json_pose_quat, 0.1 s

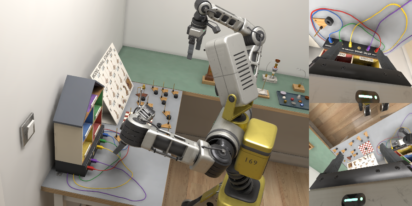R 313 -255 473, 0 0 -100, 0 100 0, 110. L 480 86 113, 46 11 -88, -25 97 0, 104. Base. Camera -43 1219 1142, 27 -80 -54, -91 -39 12
{"right": {"position": [0.313, -0.255, 0.473], "rotation": [0.000, 0.001, 1.000, 0.000], "gripper": 0.110}, "left": {"position": [0.480, 0.086, 0.113], "rotation": [0.243, -0.122, 0.962, 0.029], "gripper": 0.104}, "base": [0.000, 0.000, 0.000]}

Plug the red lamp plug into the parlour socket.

{"right": {"position": [0.313, -0.255, 0.474]}, "left": {"position": [0.466, 0.056, 0.125], "rotation": [0.253, -0.122, 0.959, 0.029], "gripper": 0.110}}
